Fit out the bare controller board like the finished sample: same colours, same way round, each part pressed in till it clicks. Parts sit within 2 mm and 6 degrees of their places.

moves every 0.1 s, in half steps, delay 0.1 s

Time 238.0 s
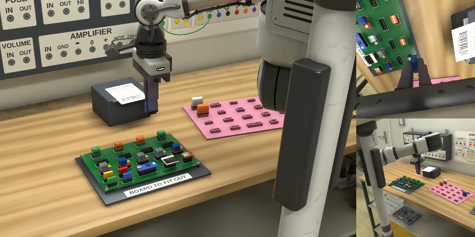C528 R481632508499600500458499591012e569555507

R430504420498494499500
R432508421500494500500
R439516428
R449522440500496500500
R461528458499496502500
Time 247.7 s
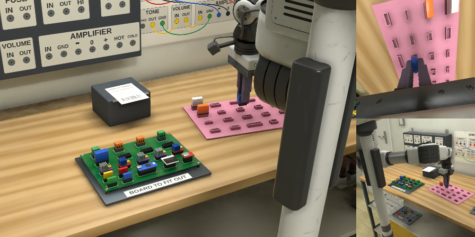C528 R537641539500600501463499593012e606558486

R416492437
R416492437500496500500
R414492436500494500500
R415492435500494500500e456502535
R415494435500496500500e450502536
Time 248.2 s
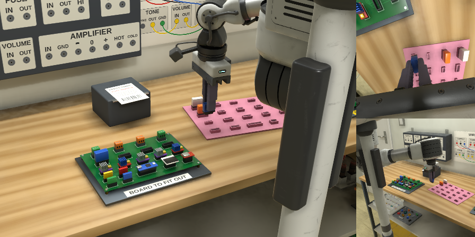C528 R515638522500600500459500591012e596555494

R414494436499496502500
R414494436499496502500
R414494436500496500500
R414494436500494500500
R416496437
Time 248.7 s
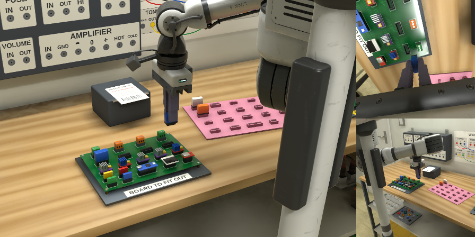C528 R494637506500600500456500590012e582555502

R423500441499496502500
R432502449500496500500
R447504459500496500500
R460508469
R474510481
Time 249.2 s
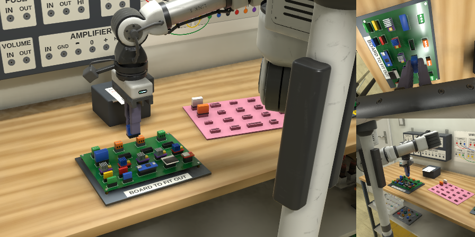C528 R474637490500600500452500588012e559556509

R486510492
R495506497
hold
hold
hold
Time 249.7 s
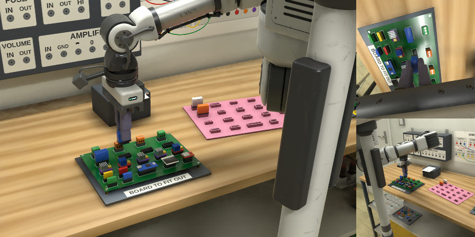C528 R471639488500600500452500588012e556557510

R500510500499498502500
R503520499
R503522499499498502500
R500520500
R500518500
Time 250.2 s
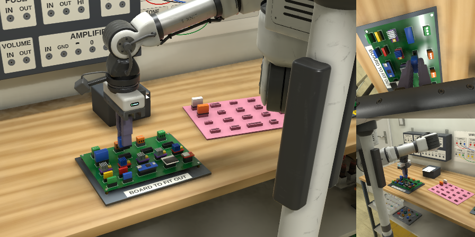C528 R472642488499600499451500587012e557558510

R500516500
R500514500
R500514500
R500518500
R500526500
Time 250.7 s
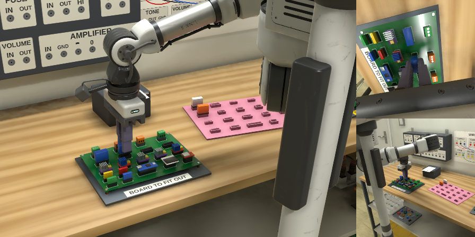C528 R472646488498600500451499587012e556561511

R500536500
R500542500
R500538500
R502536501
R502524501
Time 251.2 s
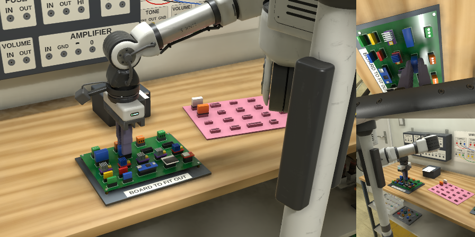C528 R471647488499600500451499587012e555562511

R502510501
R502504501
R500500500
R500498500
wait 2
R502498501500500500510
R502498501500500500507
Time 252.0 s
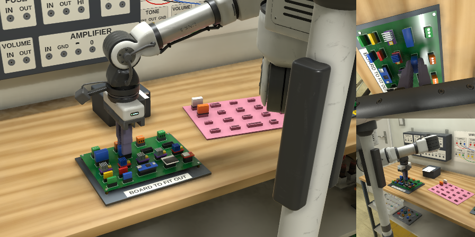C528 R471647488499600500451500587012e556561511

hold
hold
hold
hold
R498494499
R498484499
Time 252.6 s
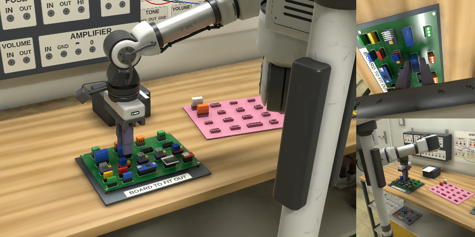C528 R472647488499600500451500587019e556561511

R504474505
R513466514
R525468532500502500504
R544478552498504499500
R555488569500506500500
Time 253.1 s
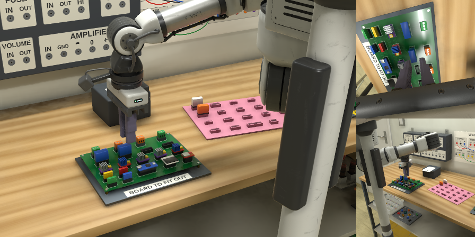C528 R474640492499600500451500587019e561557509

R564496579500506500500
R566500582500506500500e572508478
R566502582500508500500
R566504582501508498500
R566504582501508498500
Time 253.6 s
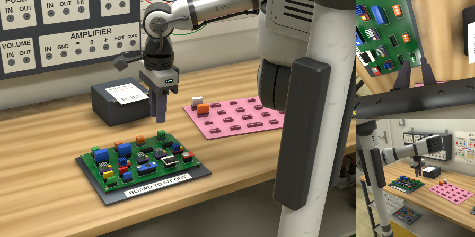C528 R492639515498600499457500590023e581557503

R566504582500510500500
R566506582500510500500
R564508579501508498500
R557510570501508498500
R546512557503506499500
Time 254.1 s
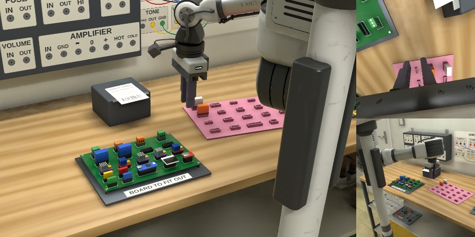C528 R509640537499600499465500594023e590559499

R538514544503504499500
R525516530500504500500
R511516517500502500500
R503512506
hold
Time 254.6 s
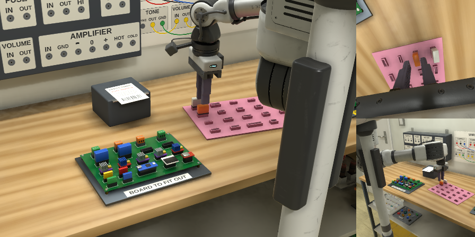C528 R516644545499600500468500595023e591562499

R500500500
hold
hold
R500510500
R502520501500502500500
R502522501
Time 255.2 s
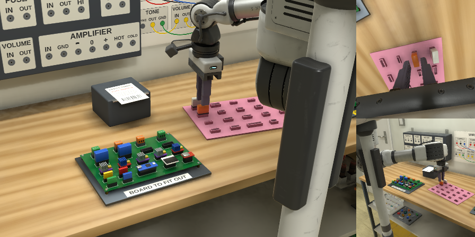C528 R517645546499600500468500595023e591562499

R500520500
R500514500
R500510500
R500506500
R500506500
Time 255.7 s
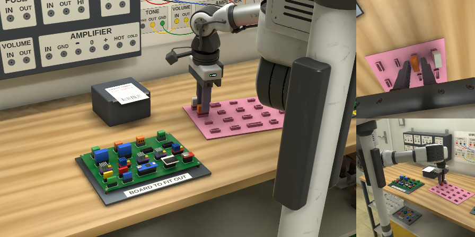C528 R517650546499600500469500595023e590565499

hold
R500500500500500500478
hold
hold
hold
hold
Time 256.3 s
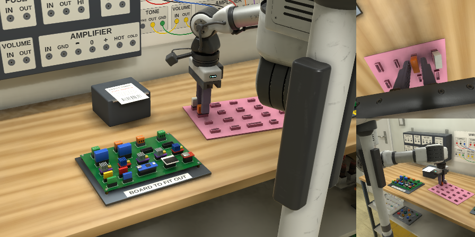C528 R517650546499600500469500595019e590565499

hold
hold
hold
R500496500
R500486500
R495474493
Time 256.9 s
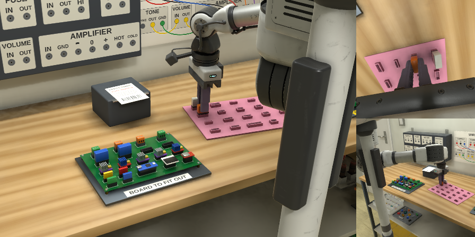C528 R517650546499600500469500595012e590565499

R485468478500498500500
R472468459500494500500
R461472442500494500500
R452478430498492499500
R445480422498492499500
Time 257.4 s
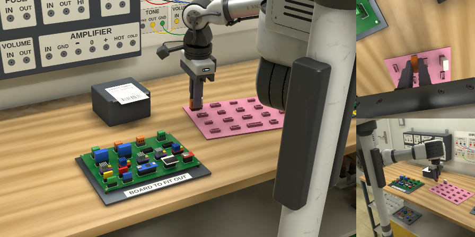C528 R509642534500600500464500593012e589559499

R444482416500492500500
R443484413500492500500
R444486416499492502500
R442488415497490501500e463498518
R446490420498490499500
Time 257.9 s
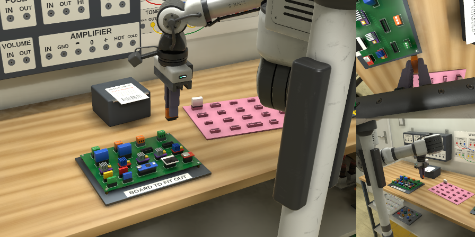C528 R494637511500600500457500590012e581555502

R451494427500492500500
R459498438500494500500
R467504452500496500500
R476508469500496500500
R486512483
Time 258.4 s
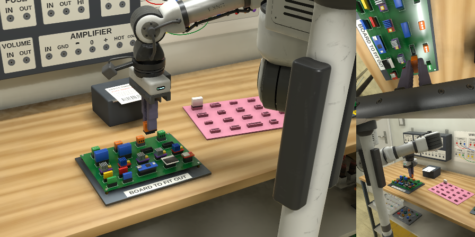C528 R484637496500600500452500588012e571555506

R495510493499500502500
R499506497
hold
hold
hold
R502510501501500498500
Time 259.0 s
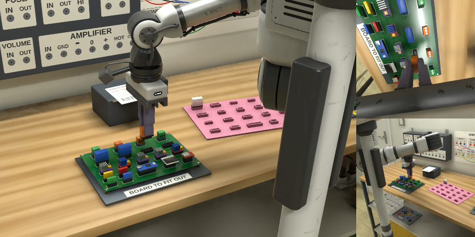C528 R483639495499600500452500588012e570556507

R502518501
R500522500501500498500
R500518500
R500516500
R500516500
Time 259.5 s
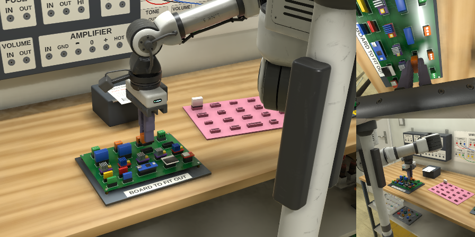C528 R483644495501600500452500588012e569558508

R499516502
R500516500
R500518500
R500526500
R500536500
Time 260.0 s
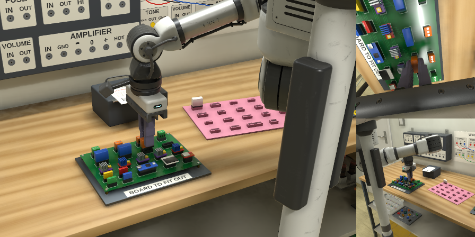C528 R483646495500600501452500588012e568559508

R502544501
R502538501
R502536501
R502524501
R502510501
